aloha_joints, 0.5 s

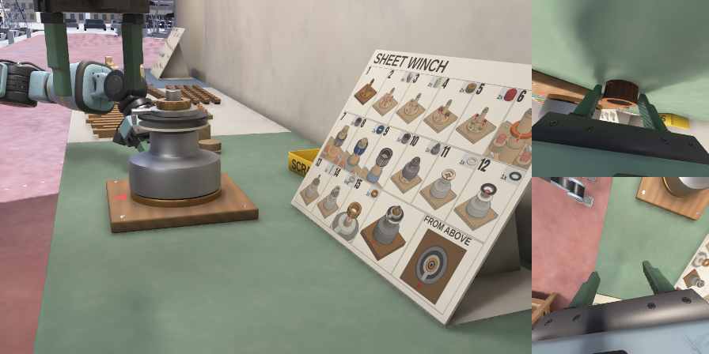R joints 148 55 -88 106 -69 107 -66, 464 -289 1043, 0 0 -100, 86 50 0, 76. L joints 93 52 -65 100 87 -51 -20, 597 175 820, 36 -61 -70, 86 50 0, 63. Torso joints 322. Base. Camera 459 -929 1110, 29 92 -27, 96 -29 1
[1.624, 0.900, -1.134, 1.751, 1.516, -0.887, -0.353, 0.58, 2.586, 0.962, -1.539, 1.847, -1.206, 1.876, -1.153, 0.69, 0.322, 0.000, 0.000, 0.000]

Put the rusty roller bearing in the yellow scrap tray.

[1.642, 0.906, -1.128, 1.773, 1.496, -0.900, -0.299, 0.41, 2.585, 0.962, -1.538, 1.848, -1.207, 1.876, -1.161, 0.69, 0.322, 0.000, 0.000, 0.000]
